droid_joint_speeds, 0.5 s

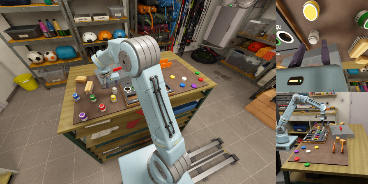R joints -14 28 6 92 -23 70 2, 556 165 87, 0 0 -100, 0 100 0, 46. Torso joints 455. Base. Camera 16 156 544, 66 -24 -71, -35 -94 0

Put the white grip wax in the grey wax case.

[0.04, 0.01, -0.01, 0.02, 0.01, -0.03, -0.03, 0.36, 0.000, 0.000, 0.000, 0.000]
